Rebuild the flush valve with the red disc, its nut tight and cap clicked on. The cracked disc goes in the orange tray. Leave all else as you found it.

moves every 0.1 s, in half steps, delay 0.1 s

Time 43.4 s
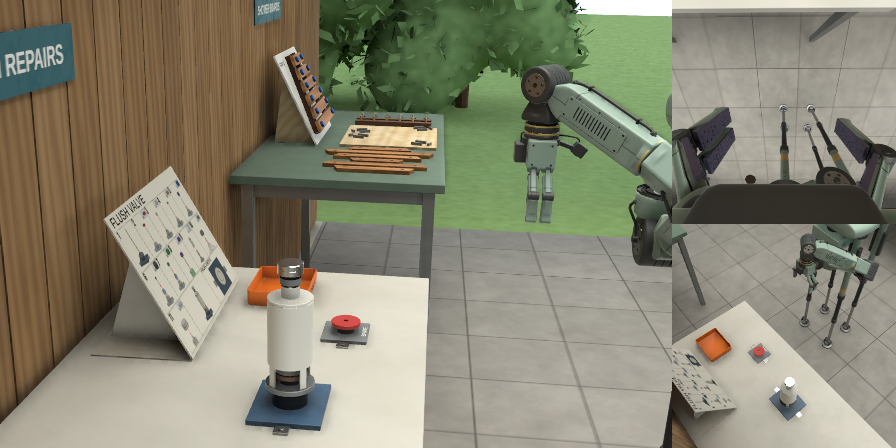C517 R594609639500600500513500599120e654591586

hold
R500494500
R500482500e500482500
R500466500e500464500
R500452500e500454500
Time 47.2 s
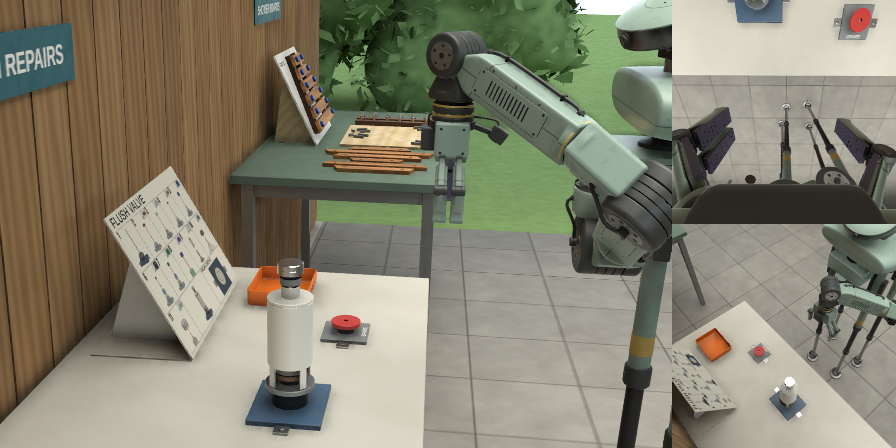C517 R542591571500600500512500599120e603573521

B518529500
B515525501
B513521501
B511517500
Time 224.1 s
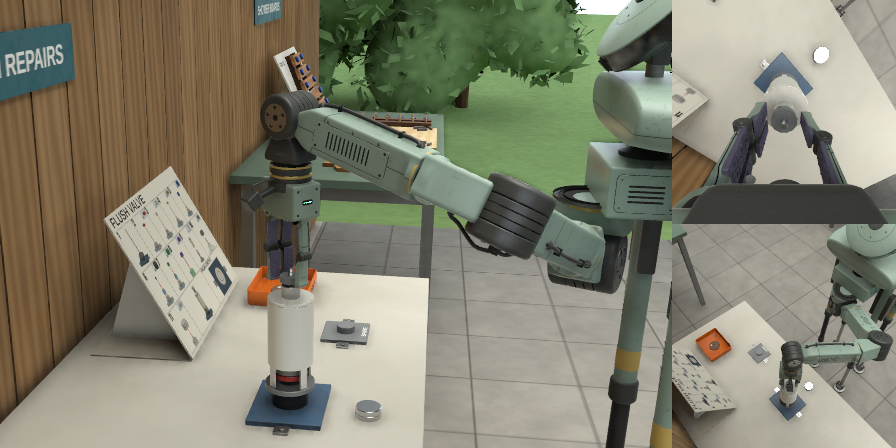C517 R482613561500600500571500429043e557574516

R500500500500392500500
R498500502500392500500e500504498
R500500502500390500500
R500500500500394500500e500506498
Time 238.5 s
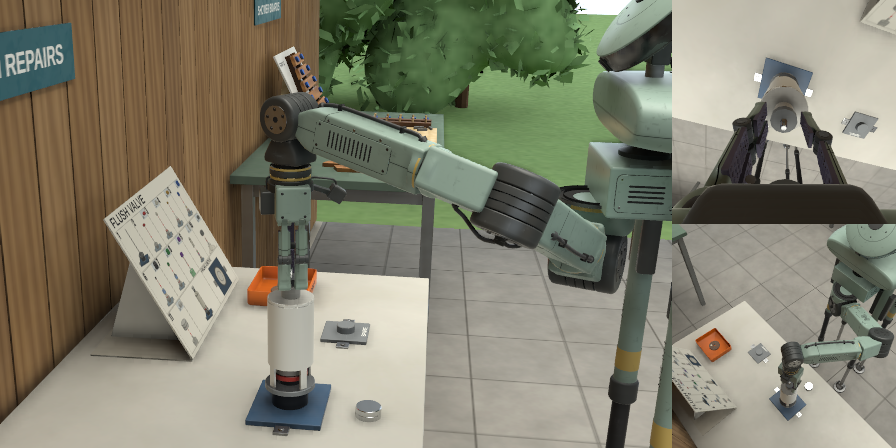C517 R482613561500600500473500596043e558572517

R498500500500394500500e500500500
R500500500500394500500
R500500500500396500500e500504498
R500500500500392500500e498506498
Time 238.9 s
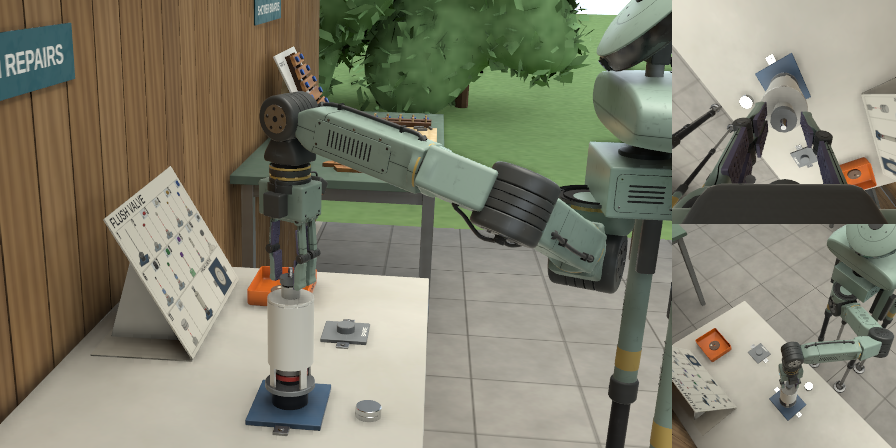C517 R482613561500600500412500548043e558572517

R500500500500398500478
R500500500500436500500
R500500500500472500500
hold
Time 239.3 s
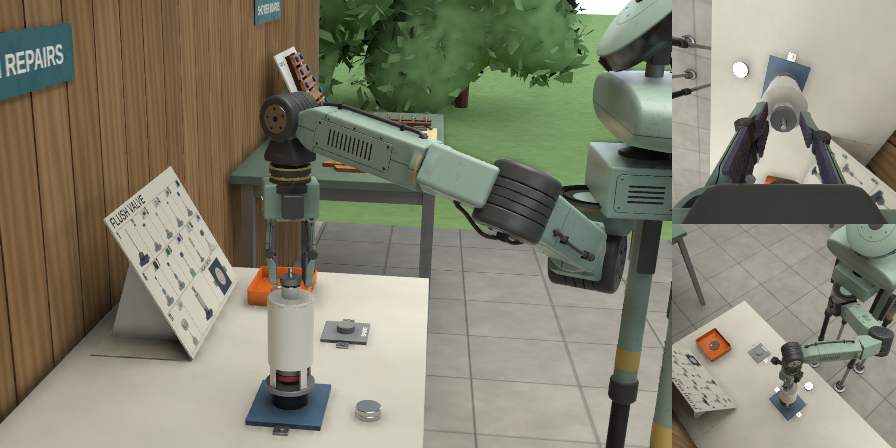C517 R482613562500600500402500482037e558571517

hold
hold
hold
R500500500500538500500
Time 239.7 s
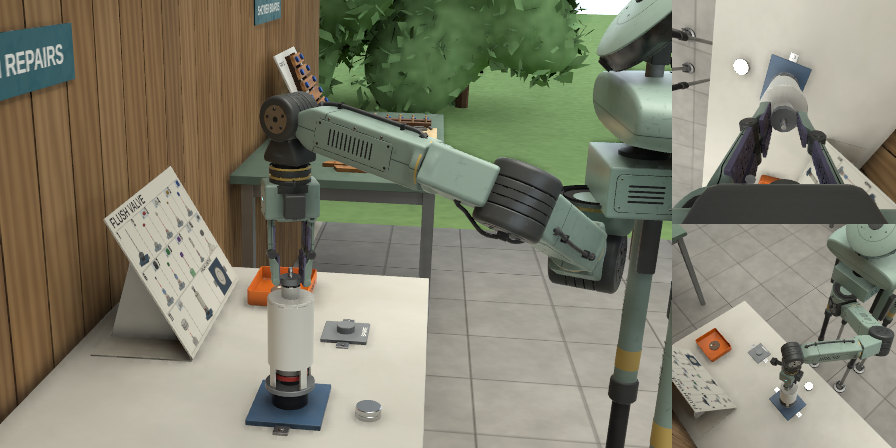C517 R482613562500600500402500479032e558571517

R500500500500576500500e491520493
R500500500500588500500
R500500500500588500500
R500500500500590500500e489524495
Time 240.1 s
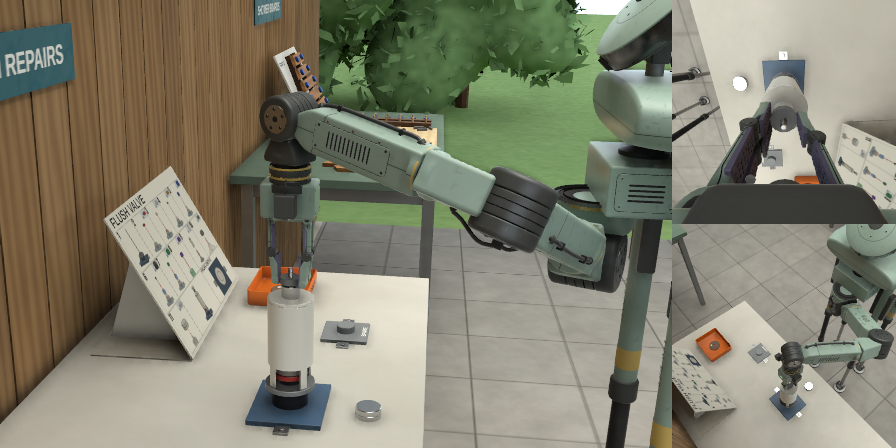C517 R482613562500600500403500523032e557574516

R500500500500588500500
R500500500500590500500
R500500500500590500500e492522497
R500500500500590500500e504496500
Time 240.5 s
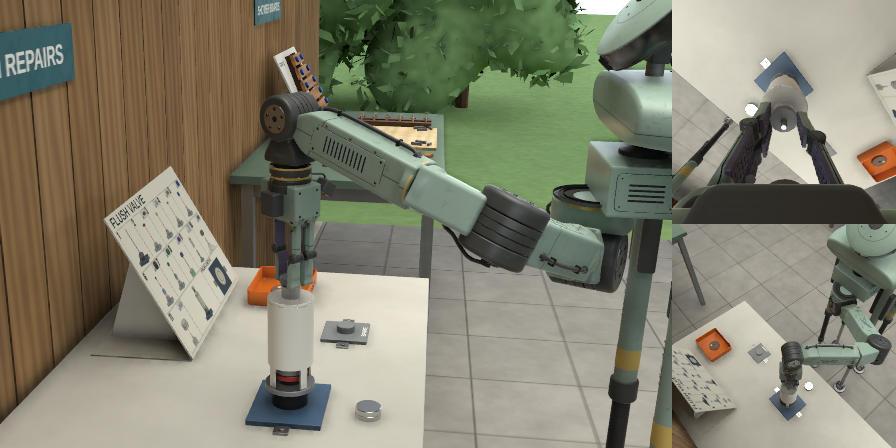C517 R482613562500600500439500579032e554580515

R500500500500586500500e506490501
R500500500500566500500
R500500500500548500500
R500500500500540500500
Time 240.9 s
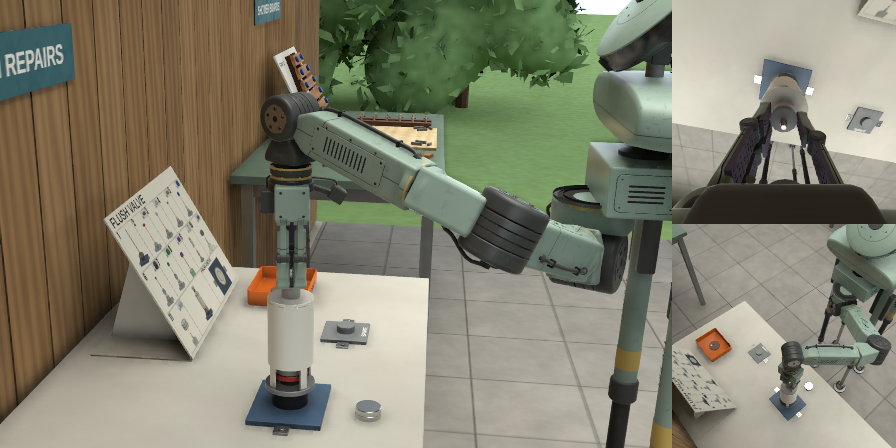C517 R482613561500600500495500600032e554581515

R500500500502538500500e500502498
R500500500502538500500e508482501
R500500500500538500500e510482501
R500500500500538500500
